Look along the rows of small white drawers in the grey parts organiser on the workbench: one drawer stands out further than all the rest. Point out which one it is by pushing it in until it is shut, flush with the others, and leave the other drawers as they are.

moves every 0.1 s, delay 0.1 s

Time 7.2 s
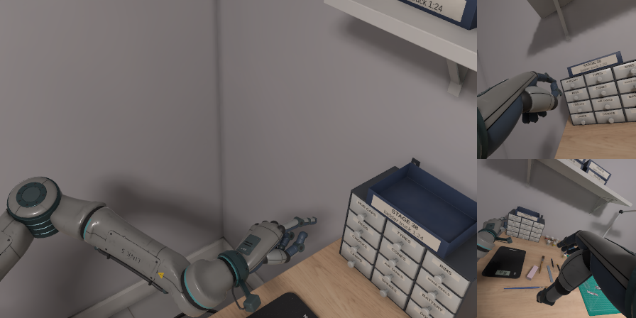C539 R481634314521591536593470520093t515490622i521603619m504605623r487605619l472601598e429628211 L528677408573562529469568434000t533422595i529390615m505471574r492474568l481472564e407657418

hold
hold
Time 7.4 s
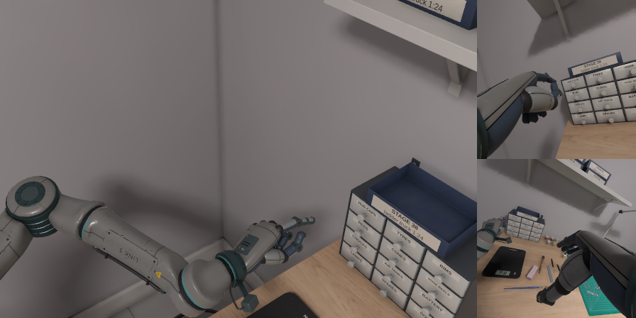C539 R482634314521591536593470520093t515490622i521603619m504605623r487605619l472601598e429628211 L527677408573562529469568434000t533422595i529390615m505471574r492474568l481472564e407657418

hold
hold
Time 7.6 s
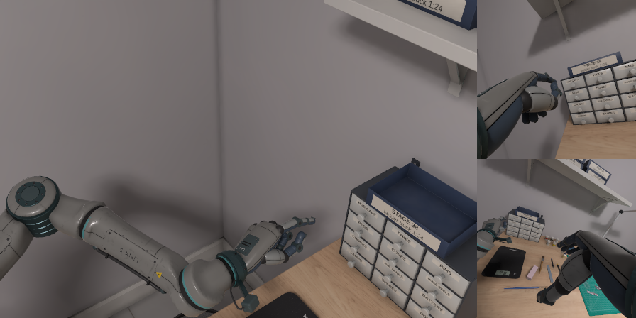C539 R482634314521591536593470520093t515490622i521603619m504605623r487605619l472601598e429628211 L527677408573562529469568434000t533422595i529390615m505471574r492474568l481472564e407657418

hold
hold
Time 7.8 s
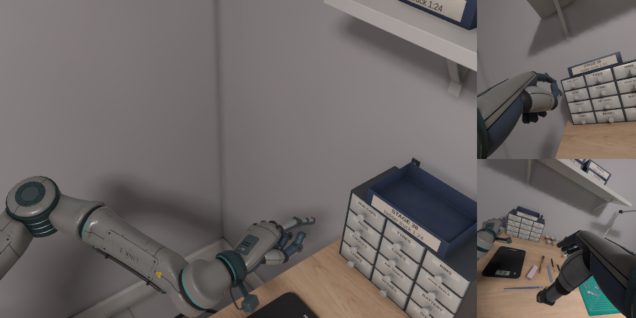C539 R482634314521591536593470520093t515490622i521603619m504605623r487605619l472601598e429628211 L527677408573562529469568434000t533422595i529390615m505471574r492474568l481472564e407657418

hold
hold
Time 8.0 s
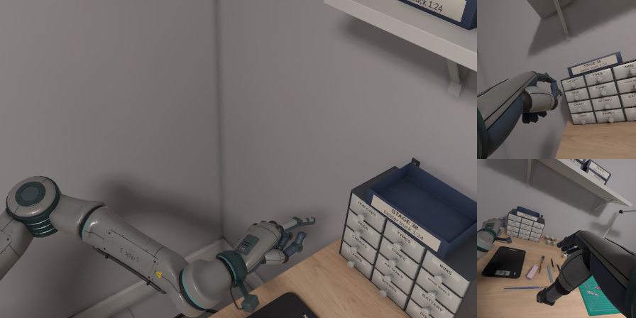C539 R482634314521591536593470520093t515490622i521603619m504605623r487605619l472601598e429628211 L527677408573562529469568434000t533422595i529390615m505471574r492474568l481472564e407657418

hold
hold
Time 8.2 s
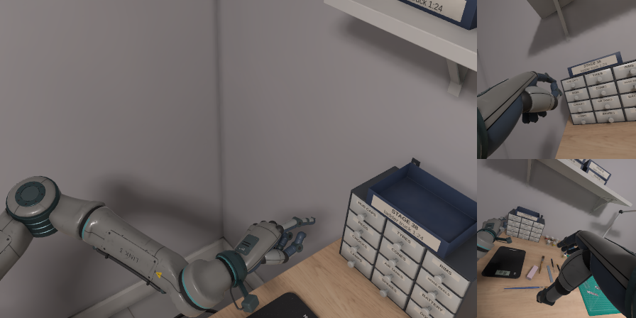C539 R482634314521591536593470520093t515490622i521603619m504605623r487605619l472601598e429628211 L527677408573562529469568434000t533422595i529390615m505471574r492474568l481472564e407657418

hold
hold
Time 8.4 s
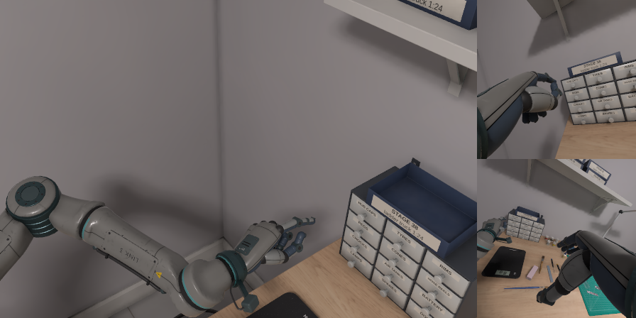C539 R482634314521591536593470520093t515490622i521603619m504605623r487605619l472601598e429628211 L527677408573562529469568434000t533422595i529390615m505471574r492474568l481472564e407657418

done
